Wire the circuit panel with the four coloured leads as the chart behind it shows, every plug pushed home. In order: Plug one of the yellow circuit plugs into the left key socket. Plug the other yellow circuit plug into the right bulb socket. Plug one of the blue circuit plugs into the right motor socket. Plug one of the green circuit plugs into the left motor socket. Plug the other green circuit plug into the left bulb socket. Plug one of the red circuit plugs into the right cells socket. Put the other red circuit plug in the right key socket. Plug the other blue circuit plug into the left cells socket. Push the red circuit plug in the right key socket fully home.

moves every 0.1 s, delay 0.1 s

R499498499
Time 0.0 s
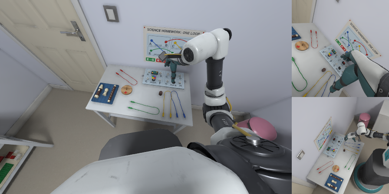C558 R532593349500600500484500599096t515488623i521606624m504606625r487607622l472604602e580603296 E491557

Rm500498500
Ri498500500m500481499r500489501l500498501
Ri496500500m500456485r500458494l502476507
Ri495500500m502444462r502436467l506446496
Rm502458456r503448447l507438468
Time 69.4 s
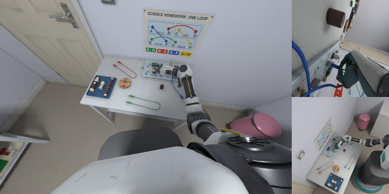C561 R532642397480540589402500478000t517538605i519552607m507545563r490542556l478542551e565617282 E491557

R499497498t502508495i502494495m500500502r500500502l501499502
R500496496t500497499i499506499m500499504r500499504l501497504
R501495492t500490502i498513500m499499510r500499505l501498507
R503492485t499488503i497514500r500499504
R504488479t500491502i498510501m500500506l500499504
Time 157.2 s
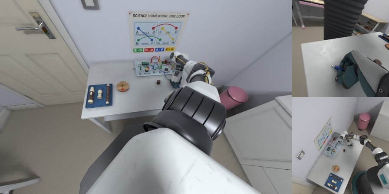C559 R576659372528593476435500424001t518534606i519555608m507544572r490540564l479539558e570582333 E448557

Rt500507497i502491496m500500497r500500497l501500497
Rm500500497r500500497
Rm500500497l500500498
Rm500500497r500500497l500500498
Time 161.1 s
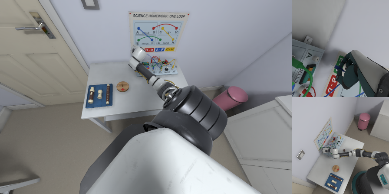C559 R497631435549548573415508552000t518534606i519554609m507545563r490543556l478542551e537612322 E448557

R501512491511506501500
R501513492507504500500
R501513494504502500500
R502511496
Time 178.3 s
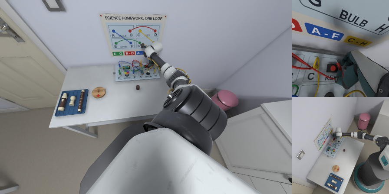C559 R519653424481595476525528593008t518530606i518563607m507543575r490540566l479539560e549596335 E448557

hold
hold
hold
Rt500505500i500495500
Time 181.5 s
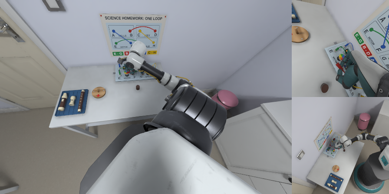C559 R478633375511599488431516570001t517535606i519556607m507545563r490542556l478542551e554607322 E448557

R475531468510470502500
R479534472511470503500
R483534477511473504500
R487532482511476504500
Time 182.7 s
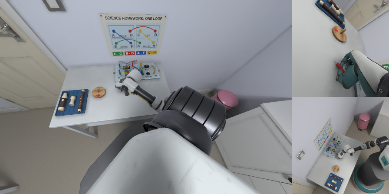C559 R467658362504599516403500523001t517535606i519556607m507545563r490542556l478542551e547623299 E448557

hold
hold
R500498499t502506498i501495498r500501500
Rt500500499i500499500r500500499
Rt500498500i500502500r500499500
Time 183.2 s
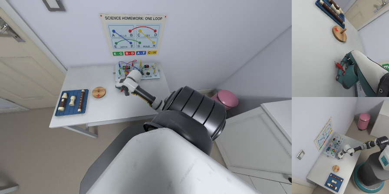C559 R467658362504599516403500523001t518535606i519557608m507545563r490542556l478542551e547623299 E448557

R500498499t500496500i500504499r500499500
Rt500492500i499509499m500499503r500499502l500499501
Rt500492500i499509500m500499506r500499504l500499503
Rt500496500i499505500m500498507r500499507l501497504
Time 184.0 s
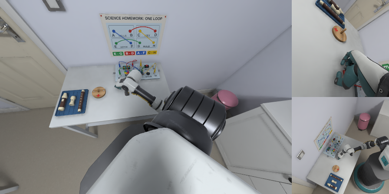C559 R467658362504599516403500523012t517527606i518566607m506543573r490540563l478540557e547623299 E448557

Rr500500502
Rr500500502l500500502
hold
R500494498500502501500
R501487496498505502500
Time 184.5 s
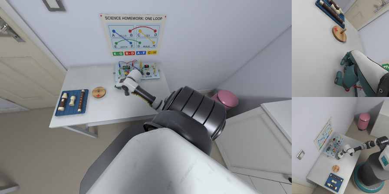C559 R467658362504599516403500523012t517528606i518566607m506543574r490540566l478539560e547623299 E448557

R503482494495511504500
R504481492491518507500
R506483491489523510500
R507485489488524511500
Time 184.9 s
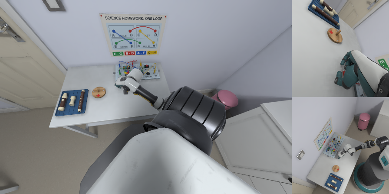C559 R468652359499600507408496540012t517528606i518566607m506543574r490540566l478539560e553621299 E448557

R509485489488524512500
R510484491488523512500
R511484498487522512500
R509487509487522512500
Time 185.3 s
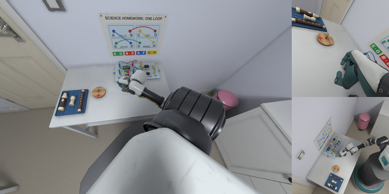C559 R471647356484598494426492567012t517528606i518566607m506543574r490540566l478539560e565615301 E448557

R506493520487522513500
R503499527486522514500
R500506529487520513500
R498512527488518512500
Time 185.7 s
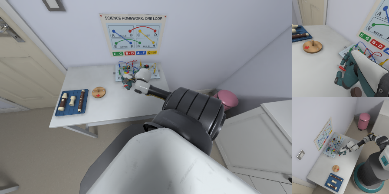C559 R472645363464592484450495586012t517528606i518566607m506543574r490540566l478539560e571607308 E448557

R497517521491513509500
R498519513495508506500
R498516506
hold
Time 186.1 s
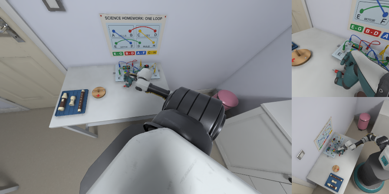C559 R471651370451585481464500593012t517528606i518566607m506543574r490540566l478539560e567611306 E448557

R499501500500501500500
hold
hold
R501501497500507500500
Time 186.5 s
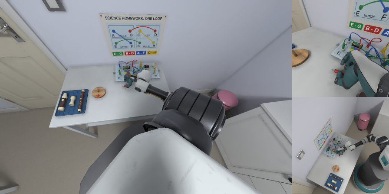C559 R471653371451585482465500594012t517528606i518566607m506543574r490540566l478539560e566612306 E448557

R501503495500514500500
R501506494500518500500
R501508495500517500500
R501509496500511500500
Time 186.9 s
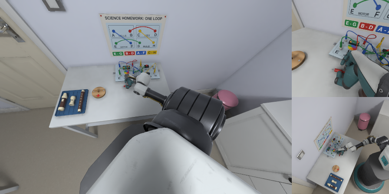C559 R471655370448585490482500598012t517528606i518566607m506543574r490540566l478539560e562618297 E448557

R500509498
R500507499
R500505500
hold
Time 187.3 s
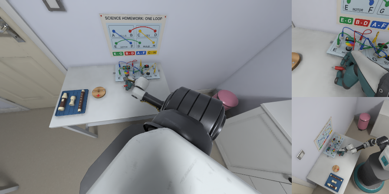C559 R472658370447585494488500599012t517528606i518566607m506543574r490540566l478539560e560620294 E448557

R499500499
Rm500501500
Rr499501500
hold
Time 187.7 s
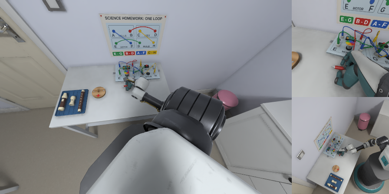C559 R471659370448585494488500599012t517528606i518566607m506543574r490540566l478539560e560620294 E448557

hold
Rm500500501
R499499500
hold
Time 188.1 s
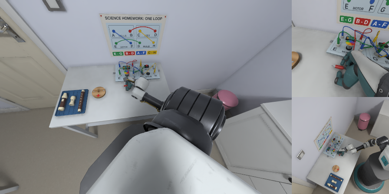C559 R471659370448585494488500599012t517528606i518566607m506544574r489541566l478539560e560620294 E448557

Rr501500500
hold
hold
R500499499500501500500t500505500i500496500
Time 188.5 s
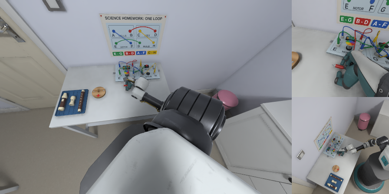C559 R471659370447585494488500599012t517528606i518566607m506544575r490541566l478539560e559620294 E448557

hold
Ri500495500
Rt500502500i500495500
Ri501495500
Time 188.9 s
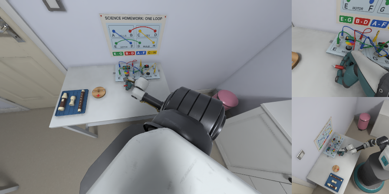C559 R471659370447585494489500599005t517533606i518561608m506544575r490541566l478539560e559620293 E448557

Rt500498500i501495500
Rt500496500i501495500
Rt500499500i500499500
Rt500504499i500498499m500500499r500500499l501500499
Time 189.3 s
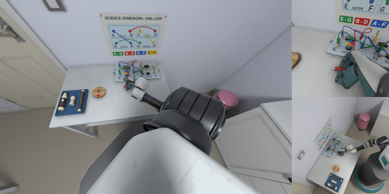C559 R471659370447585494489500599005t517530606i519556608m506544575r490541566l478539560e559620293 E448557

Ri500498498m500500497r500500497l501500497
Rt500505498
Ri500497499m500500497r500500497l501500497
Rm500500497r500500497l501500497
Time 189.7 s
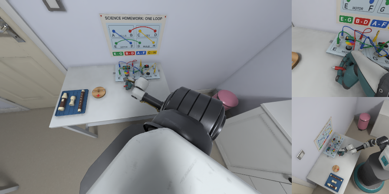C559 R471659370447585494489500599001t518534606i519557607m506544572r491541563l479539557e559620293 E448557

R500494501502500498500t501505498i501495498m500500497
R501484503505498495500t500506498i501493497m500500497r499500497l500500498
R502473506510496490500t500507497m500500497r499500497l500500498
R503466510515493484500i501493497m500500497
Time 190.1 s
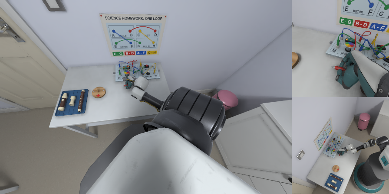C559 R472654371453588498487495599001t518534606i519556608m506544568r490540559l479539554e560620295 E448557

R505463513518491479500t501508496m500500497r500501497l500501498
R506463517518490477500i502492496m500500497
R509463520518490476500m500500497
R511462523517491476500m500501498r500501499l500501499
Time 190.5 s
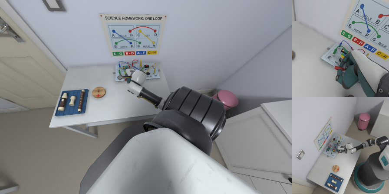C559 R476641378479597516470478593001t518534606i520556608m506544564r490541557l479540552e556619301 E448557

R514462525517491476500
R516461528516491476500
R520462531516490475500r500501499l500501499
R523463535515491474500
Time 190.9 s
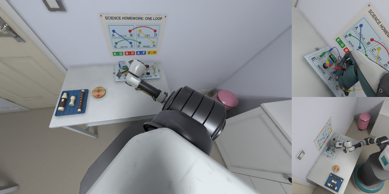C559 R483627390507593536451472583001t518534606i520555608m506545563r490542556l478541551e555615311 E448557

R528466539515491474500t500509496
R531469541514492475500t501510495i501491495
R537475543513492476500t501512494i501490494
R540482544511493478500t501513493i501489493
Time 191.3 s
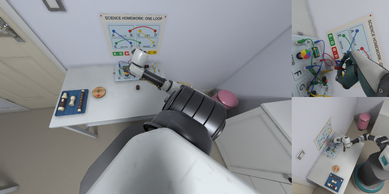C559 R496615406532578554434478571001t518534607i522556608m506545563r490543556l478542551e564601323 E448557

R544493543510494479500i499488492
R547505540510495480500t502513493
R546520534509495481500
R544534527508495482500t501509496i500491495m500500499
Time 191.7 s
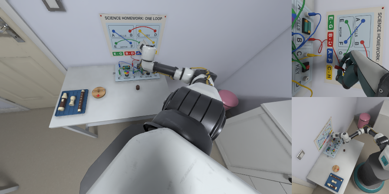C559 R514616423546560566424489564000t518535606i521556608m506545563r490543556l478542551e575583329 E448557

R536544517506496484500t501507496i499492495
R527546508505497487500t501509496i500491495
R516541501504498491500t501508496i502492495
R509533499503498495500t500506497i501494496
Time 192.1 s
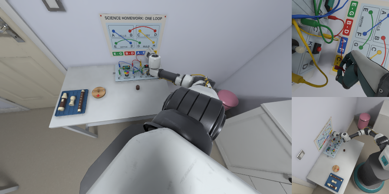C559 R526632428553546571420499560000t518535606i519556608m506545562r490543556l478542551e573595322 E448557

R504524498
R501515498
R500509498500500500500
hold
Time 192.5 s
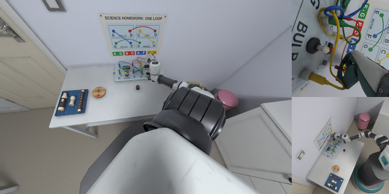C559 R527640428553544572419500559000t518535606i519556608m506545562r490543556l478542551e570600318 E448557

hold
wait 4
R500497499
hold
R500497499
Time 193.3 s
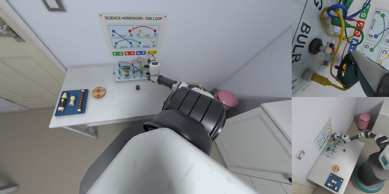C559 R527640428553544572419500559000t518535606i519556608m506545562r490543556l478542551e570600318 E448557

hold
hold
R500500499502501499500
R499501499504501498500
R499503498505501497500
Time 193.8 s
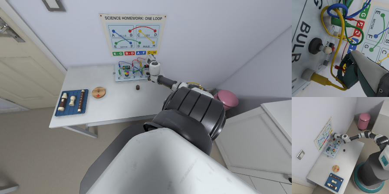C559 R527641428554542573420499560000t518535606i519556608m506545562r490543556l478542551e569602318 E448557

R499502498505500497500
R500501498503500498500
R500499499
hold
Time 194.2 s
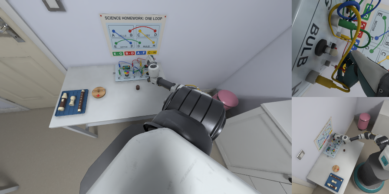C559 R527642428555538574420499560000t518535606i519556608m506545562r490543556l478542551e567604317 E448557

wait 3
R499499499
R499500498
R499502498
R500503499
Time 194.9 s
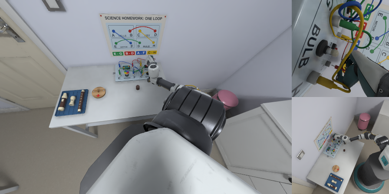C559 R527642427555538574420499560000t518535606i519556608m506545562r490543556l478542551e567604316 E448557

R500503499
R500503498
R500503498
R500504498t501507497i502493496
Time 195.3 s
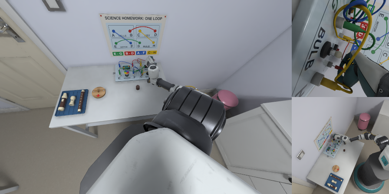C559 R527644427555538575420499560000t517535606i518556608m506545562r490543556l478542551e566605316 E448557

R500504498t501508496i502491495m500500501
R501505498t502509496i502490495
R501506499t502511495i501489494
R502506499t503512494i502488493
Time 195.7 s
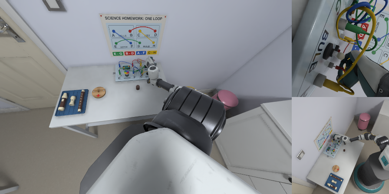C559 R527646427555538575420499560000t516535606i518556609m506545563r490543556l478542551e565606316 E448557

R501504498t503513493i503487492
R502504498
hold
R500498499500500500500
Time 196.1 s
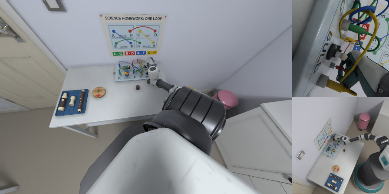C559 R527646428555537575420499560000t516536606i518556609m506545563r490543556l478542551e565606316 E448557

hold
hold
hold
hold
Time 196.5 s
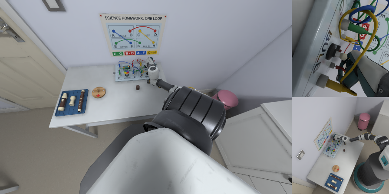C559 R527646427555538575420499560000t516536606i518556609m506545563r490543556l478542551e565606315 E448557

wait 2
Rt502509495i502490494m500500502r500500502l500499501
Rt502503498i501498497m500499507r500499503l501498505
R500497499t501497500i500505499r500498508
R501493500498501500500t501496500i499506499r500499505l501499507
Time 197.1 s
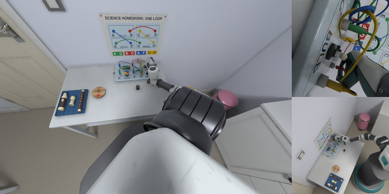C559 R527646427555538575420499560000t517535605i519558608m506544568r490541559l479540554e565606315 E448557

R500488502497500501500i499506500m500500502
R500484503496500501500t500498501i499503500m500500502r500500502l500500504
R500485502497500501500m500500502
Ri500499500m500500502r500500502
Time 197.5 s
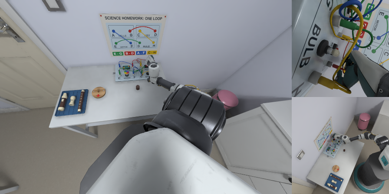C559 R527642428555542573420501560007t517532606i518563608m506544571r490541564l479539560e568603317 E448557

R499495500m500500502r500500502
R499497499500500500500m500500502
Ri500499500m500500502r500499501
Ri500499500
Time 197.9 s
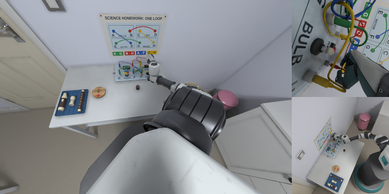C559 R527641428555542572420501560006t517531607i518562608m506543573r490541566l479539560e568602318 E448557

Rt500505500i501495500
R499498498
Ri501495500
R499499498i500495500
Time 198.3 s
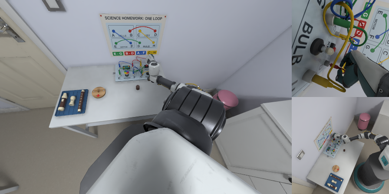C559 R527641428555542572420501560000t517536607i519558608m506544574r490540566l479539560e568602318 E448557

Ri500495500
R500500499500500501500t500497500i500495500
R501501499i501495499
R502503499t501505497i501495497m500500499r500500499l500500499
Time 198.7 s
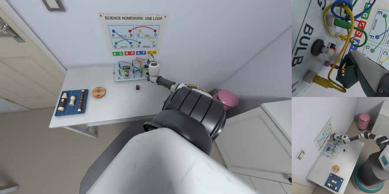C559 R527642428554543572420500560000t517534607i519553608m507544574r490540566l479539560e568603318 E448557

R503504499t501511494i502492494m500500497r500500497l501500497
R503506499t502513493i502490493
R502507498t502513493i502488492m500500497r500500497
R502509498t502514493i502487491m500500497r500500497l501500497
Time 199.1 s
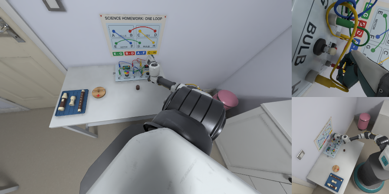C559 R528642429554542573420499560000t516537605i520553608m507544571r490540563l479539557e568603318 E448557

R503511498t503515493i503485490m500500497
R503512498t504515492i503484489m500500497r500500497
R504514497m500500497r500500497l500500498
R504516497m500500497l500500498
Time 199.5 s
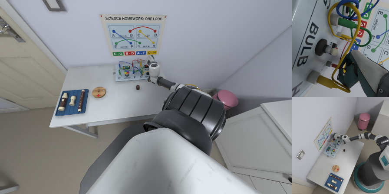C559 R528644429554542573420499560000t515538604i519553608m507544567r491540559l479539554e567604318 E448557

R504515496499500499500
R504516496m500500497r499501498l500501498
R499500500500500500500
hold
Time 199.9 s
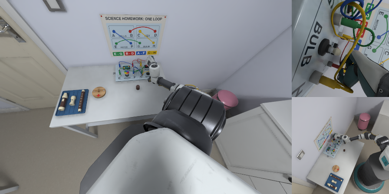C558 R528644430553542573419499559000t515538605i519553608m507544564r490540557l479540552e567604319 E448557

R499500500t504515492m500501499r500502499l500501499
hold
hold
hold
R500499499r499501500
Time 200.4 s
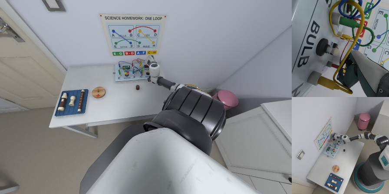C559 R528644429553542574419499559000t516538605i519552608m507545563r490542556l478541551e567603317 E448557

R500498499t503512494i502488492m500500501r500501501l500500501
R498497497t502502499i500500497m500499506r500499504
R496495493t501492502i498511500m499501508r500498508l501498504
R491492487t501489503i498513500m499499509r500499505l501498507
R487488482t501488503i498513501r500500503
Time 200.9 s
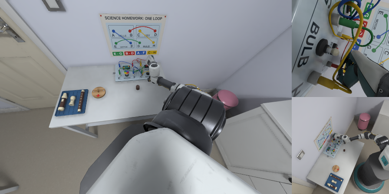C559 R527643427553542573419499559002t517535606i518558607m506544569r490541562l479540554e568603316 E448557

R485487478t500495500i499506500m500499504r500500502
R484486477i500501500l500500502
R486488480r500500502
R489490485r500500502
